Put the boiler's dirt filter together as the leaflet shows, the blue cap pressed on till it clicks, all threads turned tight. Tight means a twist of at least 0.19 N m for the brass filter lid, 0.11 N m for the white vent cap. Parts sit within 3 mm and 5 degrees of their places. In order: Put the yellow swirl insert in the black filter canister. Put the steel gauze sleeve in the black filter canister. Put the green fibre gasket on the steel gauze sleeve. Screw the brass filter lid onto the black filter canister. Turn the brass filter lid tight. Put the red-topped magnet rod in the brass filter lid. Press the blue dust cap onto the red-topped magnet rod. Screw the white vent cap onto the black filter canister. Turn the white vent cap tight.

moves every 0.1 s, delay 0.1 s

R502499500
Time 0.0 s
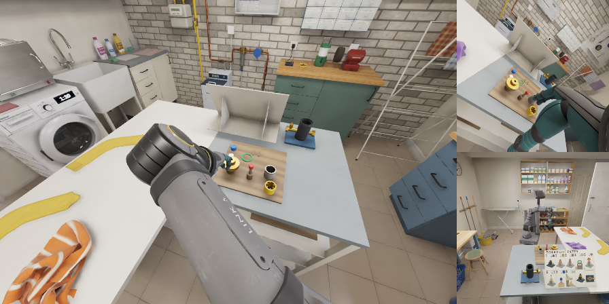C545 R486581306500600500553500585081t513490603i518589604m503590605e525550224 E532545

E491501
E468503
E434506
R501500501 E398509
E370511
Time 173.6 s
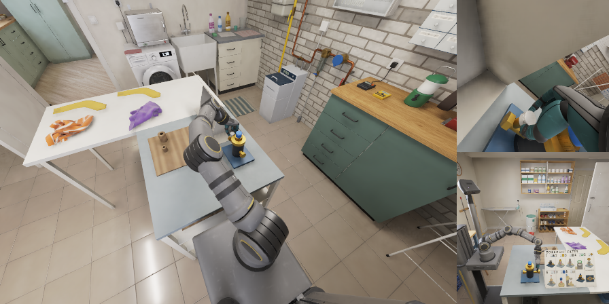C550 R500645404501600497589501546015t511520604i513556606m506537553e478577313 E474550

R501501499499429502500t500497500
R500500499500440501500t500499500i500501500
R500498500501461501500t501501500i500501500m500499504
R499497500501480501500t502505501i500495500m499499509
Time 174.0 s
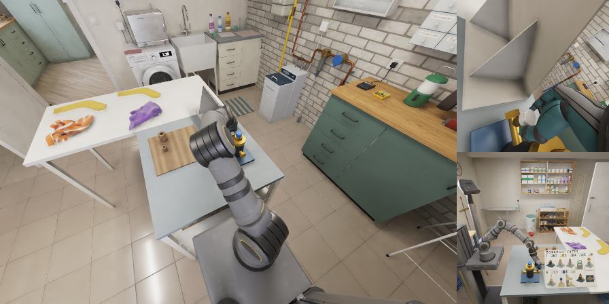C550 R500645404502600496535503594018t511517604i513559605m506537553e492562309 E474550

hold
R500499500500497501500t501505500
R501500500500498500500t501503499i501496499
R501501500500510500500t501510497i501490497m500500499
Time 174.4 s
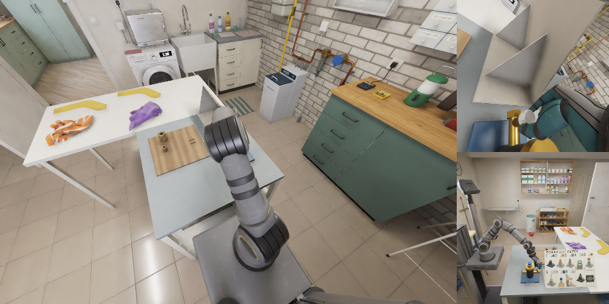C550 R500645403502600497524503597012t512521605i513556606m505536562e494560309 E474550

R501501500500532499500t502516495i503484494m500500497
R500500501501553499500t501517495i502483494
R500499501501565497500t502517495i503483494m500500497
R500498501502570497500m500500497
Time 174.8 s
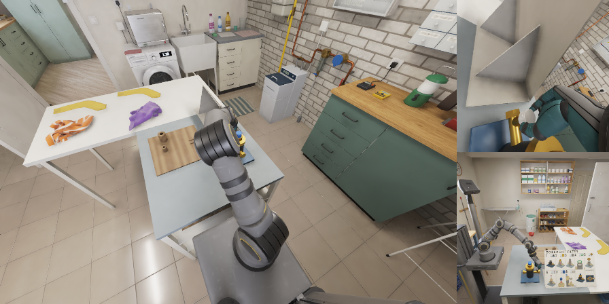C550 R501645404501600496556503583010t512523604i513554605m505536559e482569310 E474550

R500498500502571496500
R499499500502560497500t503518494m500500497
R499499500501539498500
R500499500500520499500t503509498i500492498m500500499
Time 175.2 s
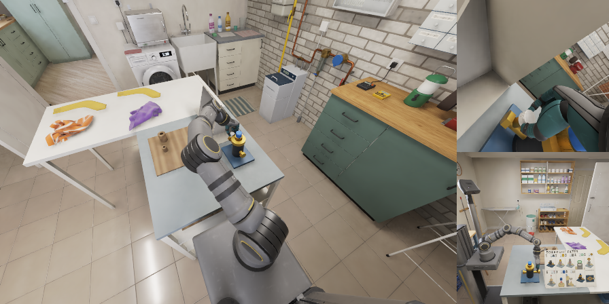C550 R500645403501600497597499524009t510523604i515554605m505536556e478586319 E474550

R500498500500508500500t501499500i500499500m500500501
R500498501499492500500t501498501i500500499m500500502
R501499501499469501500t500498500i500500499
R500499500499448502500t501500500i500499499
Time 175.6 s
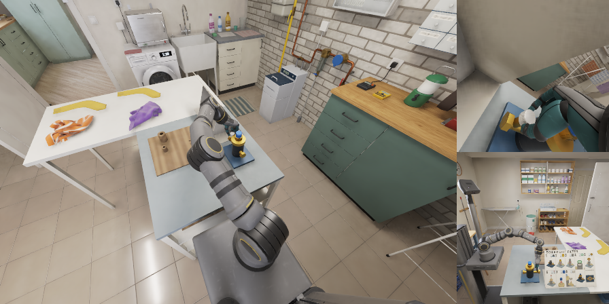C550 R500645404502600497598499517012t510521604i515556605m505536556e478585319 E474550

R500500499499435502500t501500500i500499500
R500500498499431502500t501497500i501503501
R501501499499429502500
R500500499500440502500t500499500i501501500
